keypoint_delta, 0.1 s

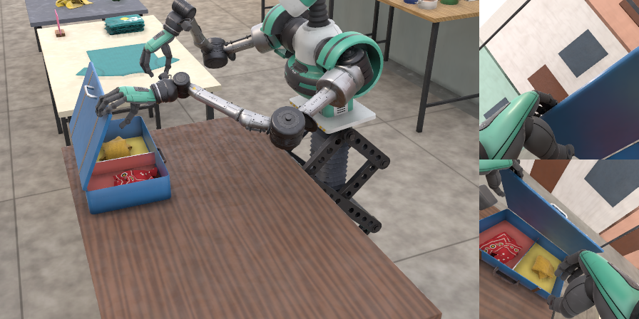R -284 663 1757, -1 100 1, -94 0 -33, 35, tips 15 22 124, 21 72 125, 4 72 125, -12 73 121, -28 75 109. L -380 679 1442, -64 73 -23, 69 68 25, 64, tips 15 -7 124, 21 -87 126, 4 -86 125, -13 -87 122, -27 -88 109. Base. Camera 960, -1 50 87, 100 2 0

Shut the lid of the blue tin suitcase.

R489503487501499499509501502t500500500i500500500m500500500r500500500l500500500 L538533517498497498504504500t500500500i500500499m500500500r500501500l500500500 B500500500
